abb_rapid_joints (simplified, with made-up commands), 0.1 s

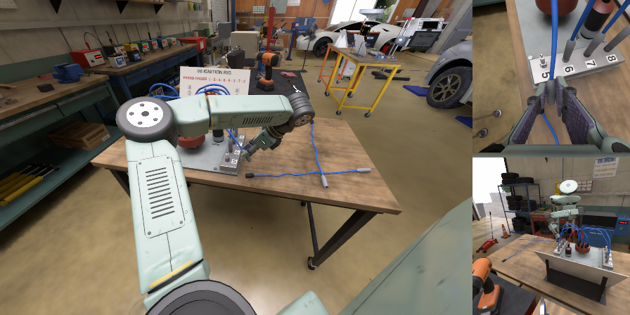R joints -2 114 90 105 91 110 -134, 627 -304 957, 47 33 -82, 57 -82 0, 16. Torso joints 613. Base. Head -29 41. Camera 230 -40 1350, 66 -36 -66, -48 -88 0
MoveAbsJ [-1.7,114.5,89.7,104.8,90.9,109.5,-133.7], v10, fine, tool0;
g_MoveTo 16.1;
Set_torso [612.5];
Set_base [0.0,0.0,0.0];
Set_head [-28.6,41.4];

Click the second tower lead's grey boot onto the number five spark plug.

MoveAbsJ [-6.2,116.9,87.4,112.7,96.7,105.1,-124.2], v400, fine, tool0;
g_MoveTo 0.0;
Set_base [0.1,0.2,0.0];
Set_head [-28.5,41.4];
